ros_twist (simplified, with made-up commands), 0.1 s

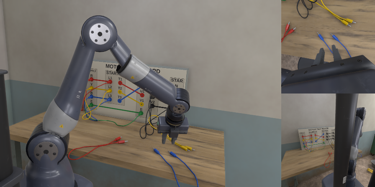R 376 -314 98, 43 18 -88, 38 -92 0, 28. Base. Camera -459 -458 503, 92 30 -25, 32 -94 5

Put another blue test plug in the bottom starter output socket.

twist: {linear: {x: 0.067, y: 0.075, z: -0.013}, angular: {x: 0.03, y: -0.06, z: 0.74}}
gripper: {position: 0.028}
cmd_vel: {linear: {x: 0.000, y: 0.000}, angular: {z: 0.00}}
